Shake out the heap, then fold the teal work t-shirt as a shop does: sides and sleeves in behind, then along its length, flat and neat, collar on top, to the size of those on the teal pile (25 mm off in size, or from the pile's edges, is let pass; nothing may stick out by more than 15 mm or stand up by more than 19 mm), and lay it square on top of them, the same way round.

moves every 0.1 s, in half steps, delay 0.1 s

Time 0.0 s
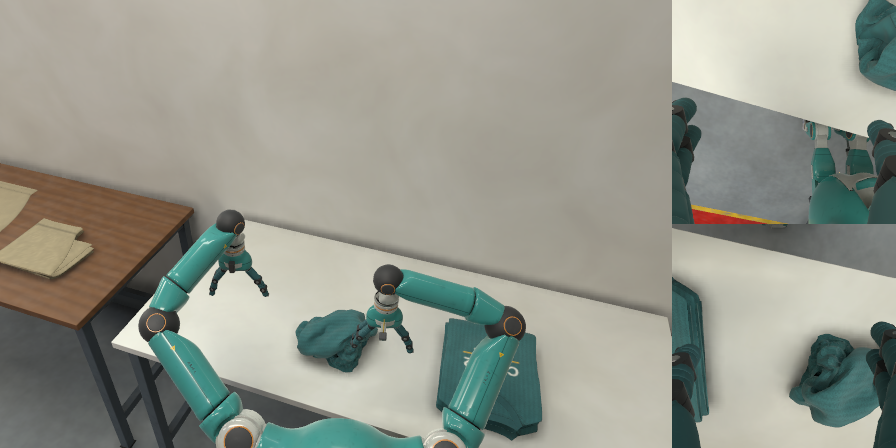C536 R536774481500600500400500508126t500425646i512574647m488574647e607738467 L438766521500600500600500493126t500575645i512426647m488426647e402741466

hold
E490506
E465519
E431537
E402552
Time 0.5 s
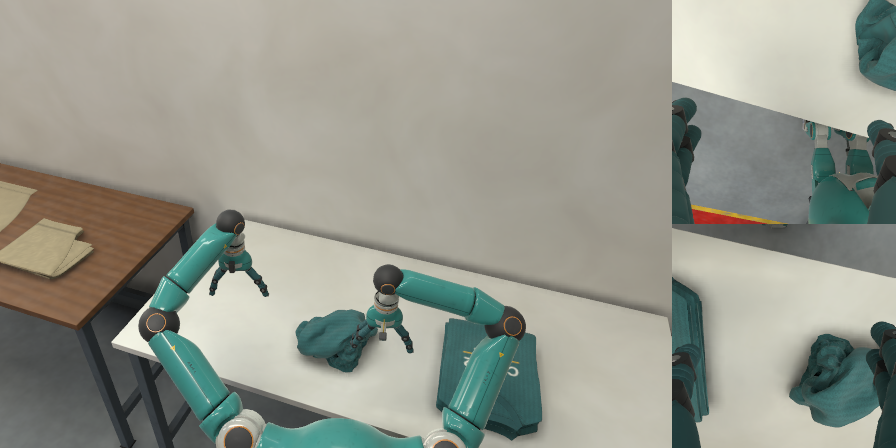C536 R536774481500600500400500508126t500425646i512574647m488574647e607738467 L438766521500600500600500493126t500575645i512426647m488426647e402741466

E389560
E396556
E422542
hold
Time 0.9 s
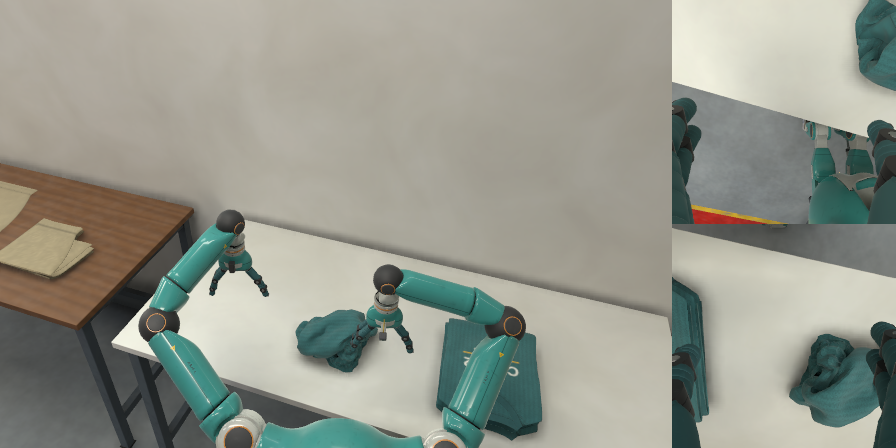C536 R536774481500600500400500508126t500425646i512574647m488574647e607738467 L438766521500600500600500493126t500575645i512426647m488426647e402741466

hold
hold
hold
hold
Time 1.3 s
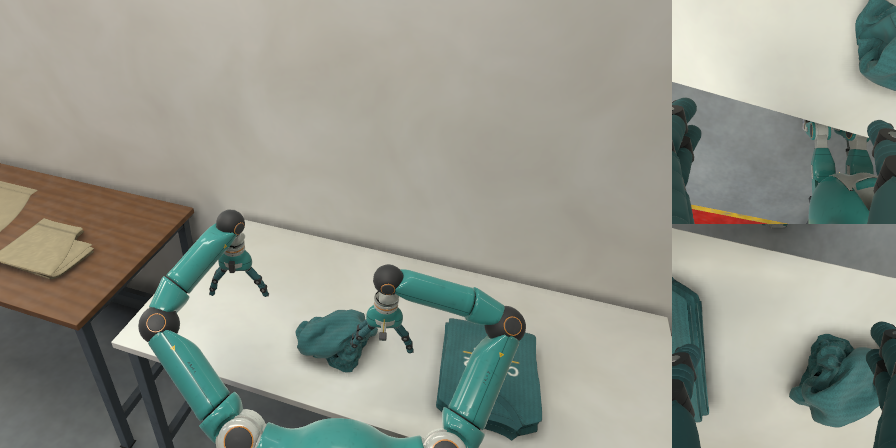C536 R536774481500600500400500508126t500425646i512574647m488574647e607738467 L438766521500600500600500493126t500575645i512426647m488426647e402741466

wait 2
R500498500 L500498500
R500490500e497506512 L500490500e500492500
R500478500e495504519 L500478497e502480499
R500468500e494494518 L500468497e502468496
R500460497502500499500e493484513 L500458500e505462496
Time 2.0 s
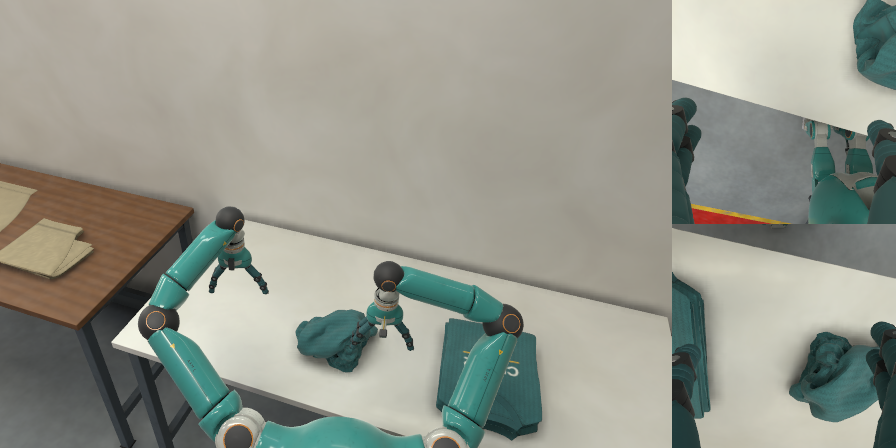C536 R536770481500600500400500508126t500425646i512574647m488574647e606738469 L438762521500600500600500493126t500575645i512426647m488426647e402739466

R500450497e489478512 L500450500502500499500e506456498
R500448500e489474509 L500448500e506454495
R500452500e492472506 L500450500e506454495
R500456500501500502500e494468502 L502454499501500502500e505456496
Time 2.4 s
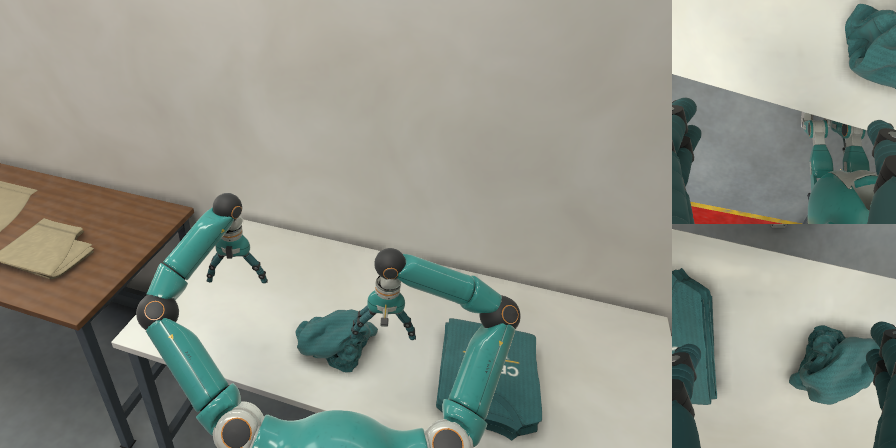C536 R536759481500600500400500508126t500425646i512574647m488574647e604734472 L438751521501600501600499493126t500575645i512426647m488426647e403730465

R500456500e497466500 L499456498e503456495
R500456500e494464499 L499456498e503456495
R499456498502500499500e493462498 L500454500e505454496
R499454498e495460497 L502454499e503454495
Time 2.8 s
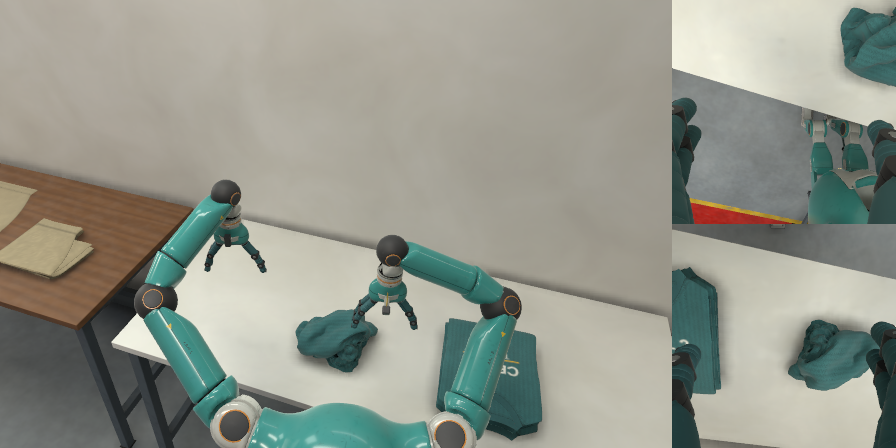C536 R536750481499600501400499508126t500425646i512574647m488574647e603726472 L438741521500600501600500493126t500575645i512426647m488426647e404720464

R502452499e495458494 L500452497e505452493
R500452497e497458492 L499450498e505452493
R500456497e497458490 L500454497502500499500e503456495
R500458500e498458488 L500458497e503458495
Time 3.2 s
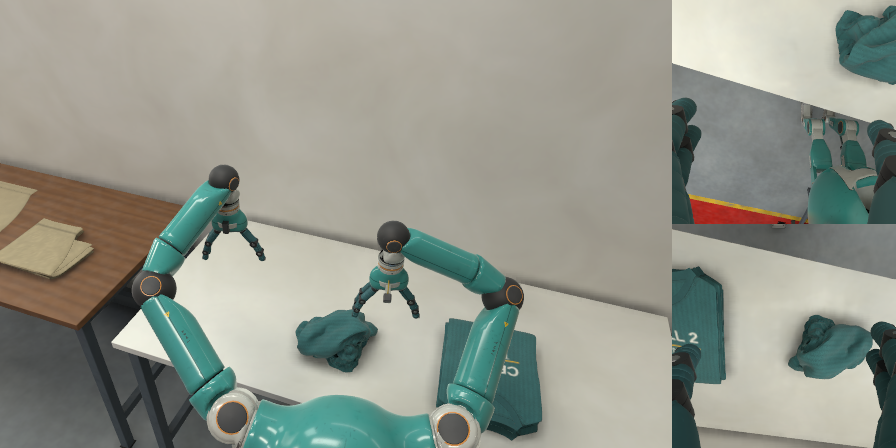C536 R536739480500600501400500508126t500425646i512574647m488574647e602717471 L438730520500600501600500493126t500575645i512426647m488426647e405710463

R500456500e496460488 L499458498e505456493
R499454498e495458484 L500454500e509454493
R499458498e496460482 L500458500e511458494
R500464500e497464480 L500464500e512462493
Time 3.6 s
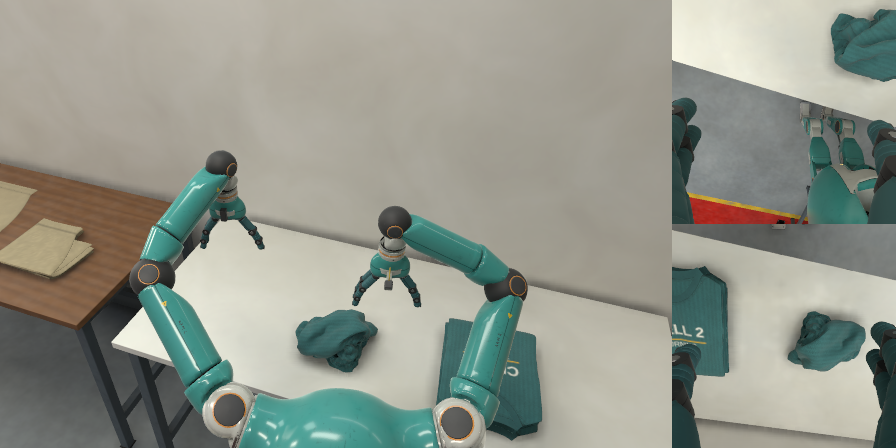C536 R535729480500600501400500508126t500425646i512574647m488574647e601708468 L438721520501600502600499493126t500575645i512426647m488426647e407700461

R501466502e495466478 L500468503e515464493
R501476504e495472478 L501478504498500501500e518472496
R499488506497500500500e498478476 L502492506e519476495
R501500507 L502504509497500500500
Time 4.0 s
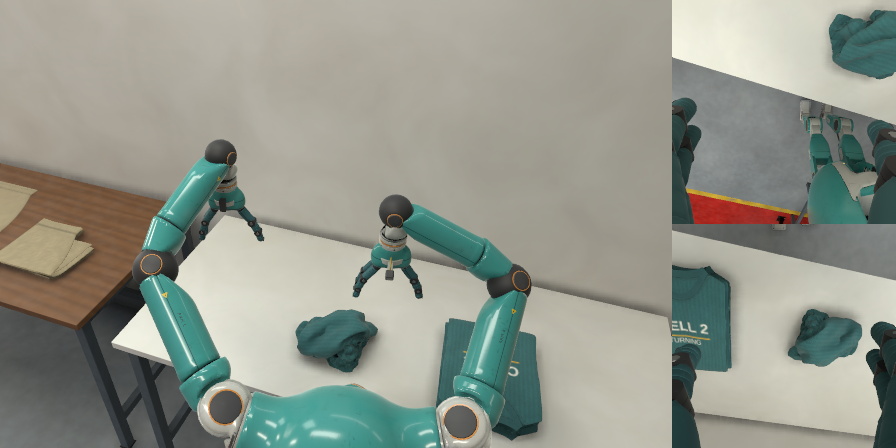C536 R536723480500600501400500508126t500425646i512574647m488574647e600701463 L438715520500600501600500493126t500575645i512426647m488426647e410692460

R499506506 L501510507
hold
R500492500
hold
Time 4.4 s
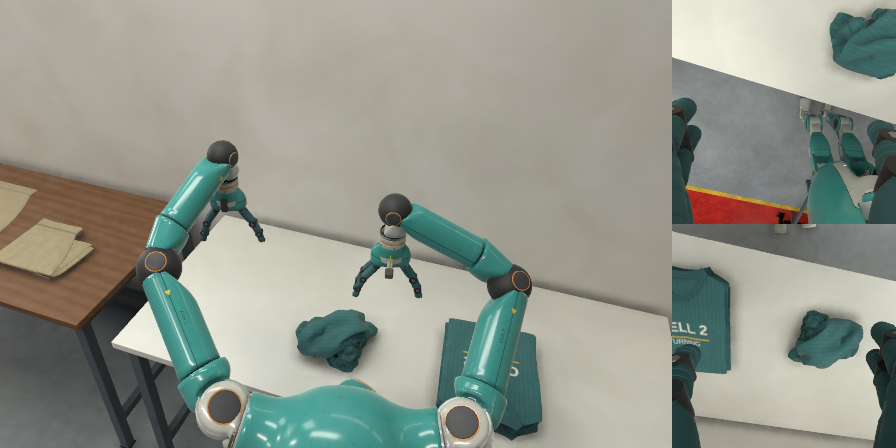C536 R536724482500600499400500508126t500425646i512574647m488574647e600700462 L438717522501600499600499493126t500575645i512426647m488426647e412692461

R501496494500500500500 E500501
E502515
E505542
E508571
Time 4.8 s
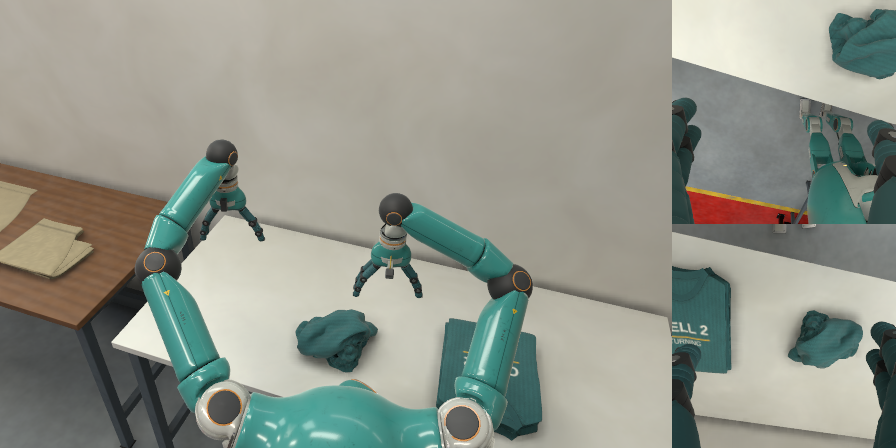C536 R536724481500600499400500508126t500425646i512574647m488574647e600700462 L438716522500600500600499493126t500575645i512426647m488426647e412691460

E510588
E509585
R500498500 E506560
hold
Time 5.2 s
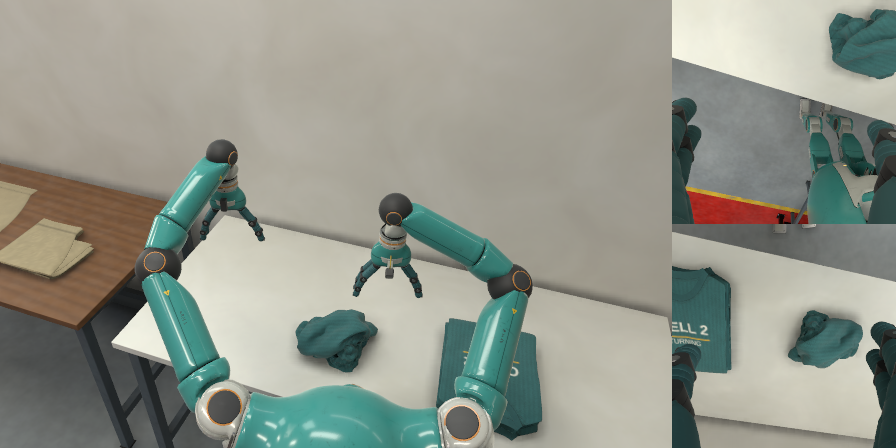C536 R536724481500600499400500508126t500425646i512574647m488574647e600700462 L438716521500600500600499493126t500575645i512426647m488426647e412691460

hold
hold
hold
hold
hold
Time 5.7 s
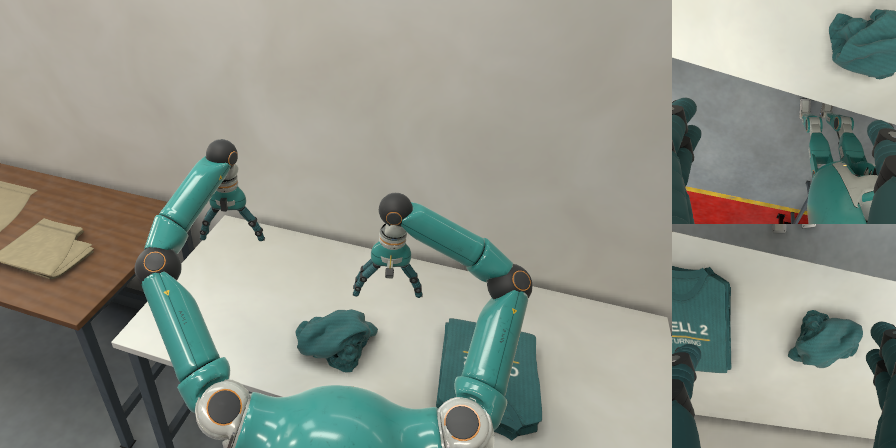C536 R536724481500600499400500508126t500425646i512574647m488574647e600700462 L438716521501600500600499493126t500575645i512426647m488426647e412691460

hold
B500501499
B501504498
B501509497
B501513495
B502516494
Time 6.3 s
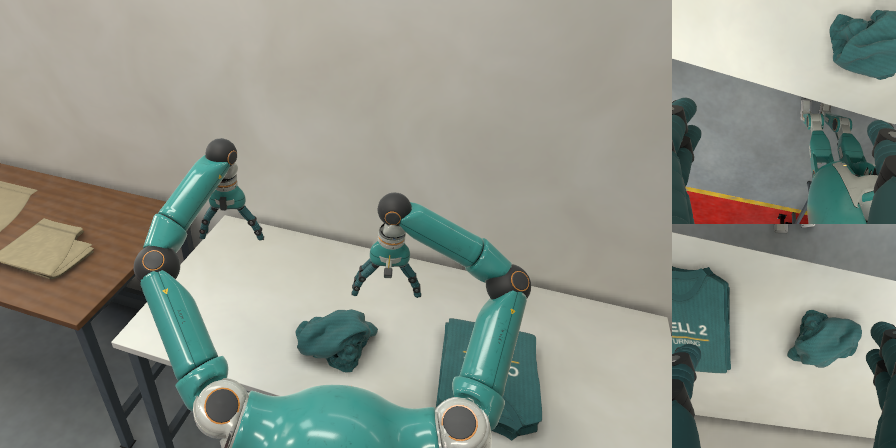C536 R534724482500600500400500509126t500425646i512574647m488574647e599700462 L437716522500600500600500492126t500575645i512426647m488426647e410691461

B503519492
B503522491
B503525490
B504528489
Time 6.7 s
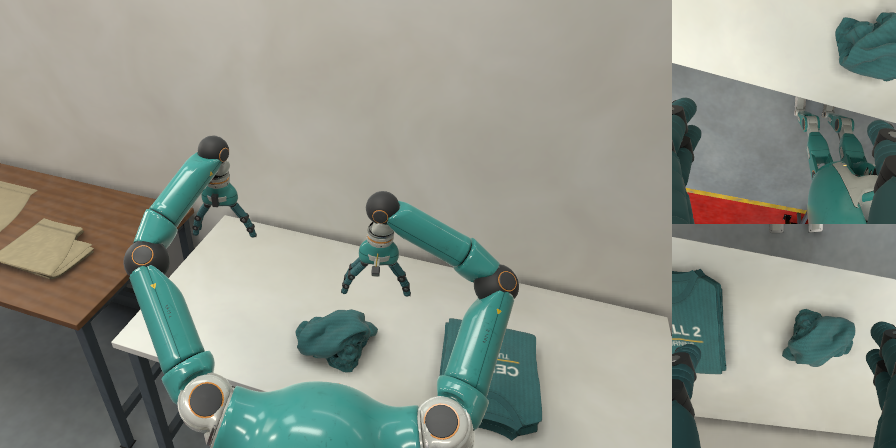C536 R528724483500600500401500511126t500425646i512574647m488574647e592700461 L432716526500600500599500490126t500575645i512426647m488426647e404691465

B504531488
B505533487
B505535486
B505536485
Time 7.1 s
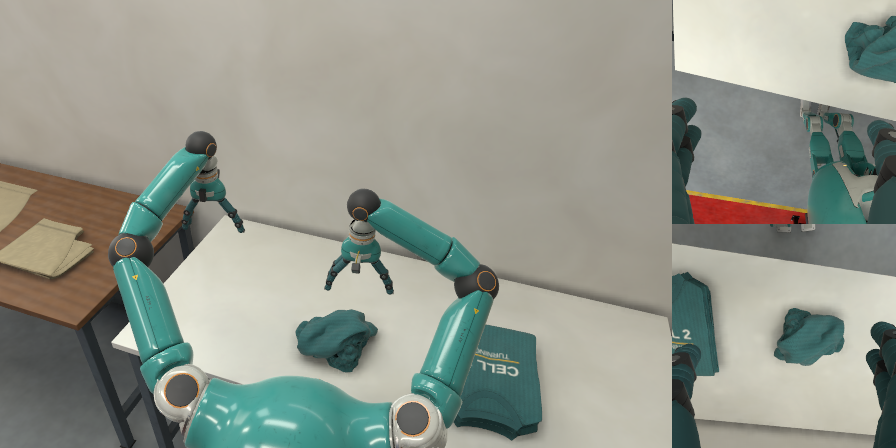C536 R517724485500600500401500515126t500425646i512574647m488574647e582700461 L423716532500600500599500486126t500575645i512426647m488426647e394691472

B505537485
B505538485
B505539484
B506539484
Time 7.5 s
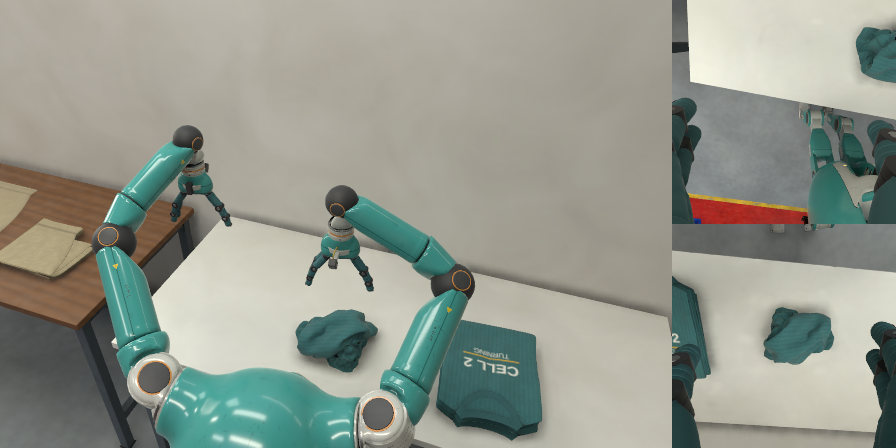C536 R506724488500600500402500520126t500425646i512574647m488574647e569700461 L413716539500600500598500481126t500575645i512426647m488426647e382691480

B506538485
B505537485
B505536485
B505535486
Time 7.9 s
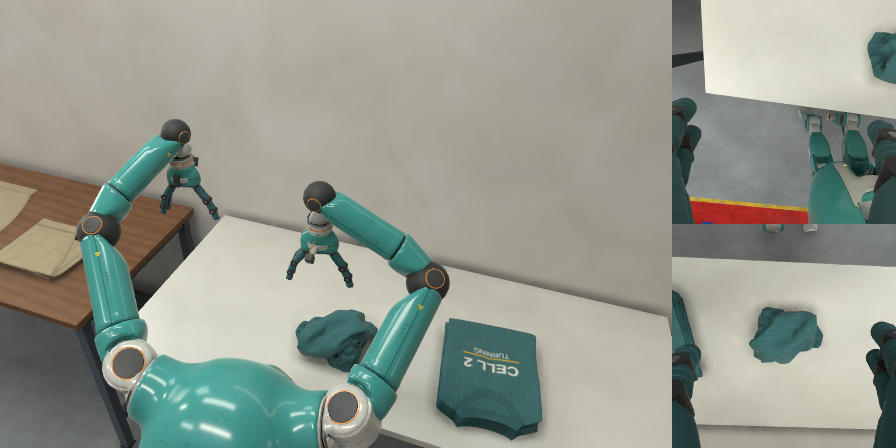C536 R494724492500600499403500524126t500425646i512574647m488574647e556700462 L404716548500600500597499477126t500575645i512426647m488426647e369691490

B505533487
B504531487
B504529488
B504527489
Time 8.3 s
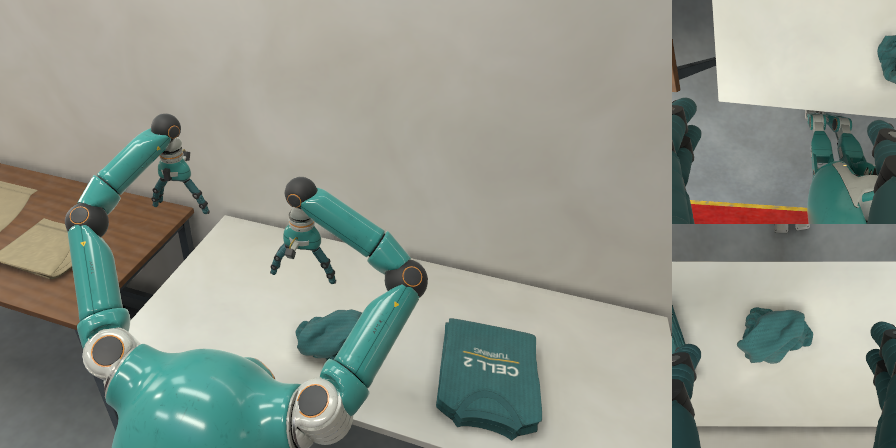C536 R484724496500600500404500528126t500425646i512574647m488574647e544700463 L396716555500600500596499473126t500575645i512426647m488426647e359691499

B503523491
B502520492
B502517493
B502513495
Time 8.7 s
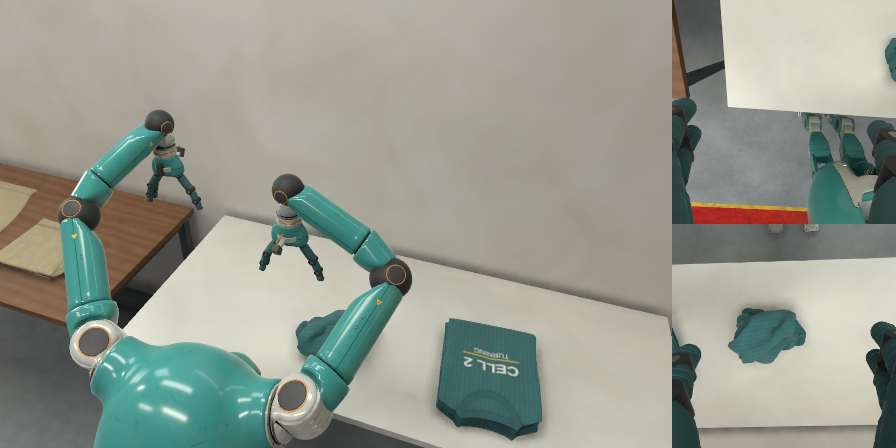C536 R477724498500600500405500531126t500425646i512574647m488574647e536700465 L391716560501600500595499470126t500575645i512426647m488426647e352691506

B501509496
B501506498
hold
hold
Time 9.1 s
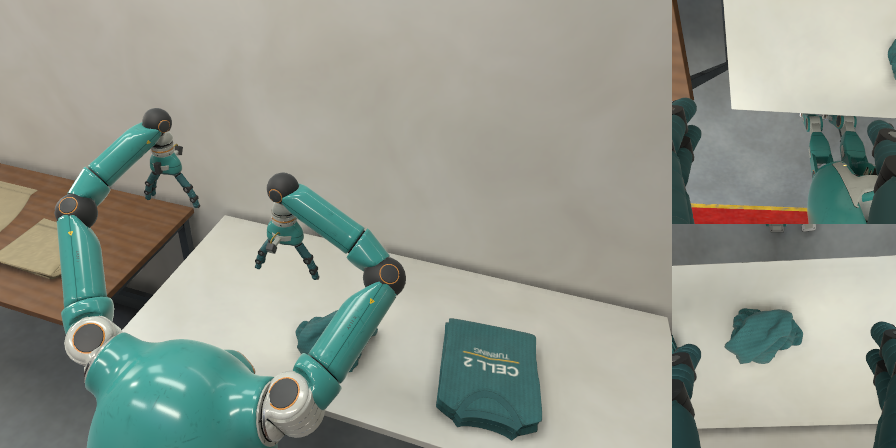C536 R474724500500600500405500532126t500425646i512574647m488574647e532700465 L389716562501600500595499469126t500575645i512426647m488426647e349691509

hold
E504500
E522498
E551494
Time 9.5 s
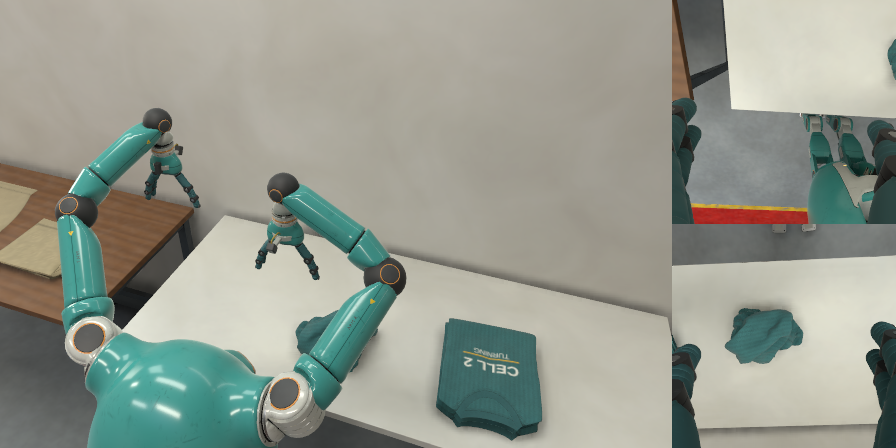C536 R475724499500600500405500532126t500425646i512574647m488574647e532700465 L390716562500600500595500469126t500575645i512426647m488426647e349691509

E578491
E590490
E579491
E551494
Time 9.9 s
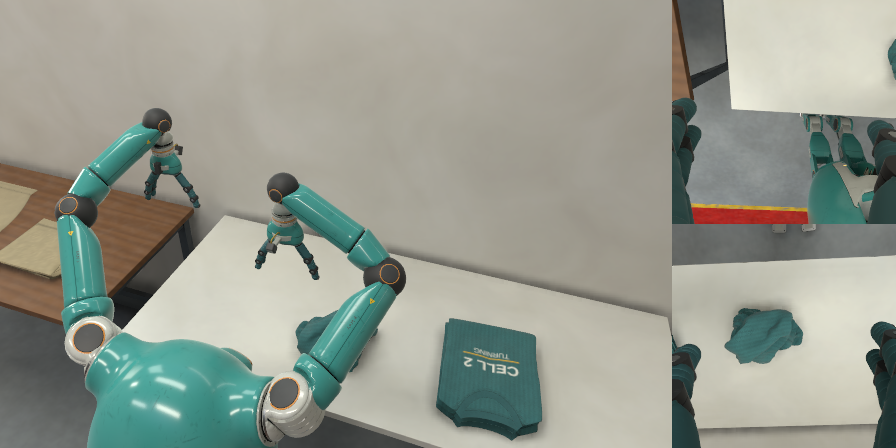C536 R475724500500600500405500532126t500425646i512574647m488574647e532700465 L389716562500600500595499469126t500575645i512426647m488426647e349691509

hold
hold
hold
hold
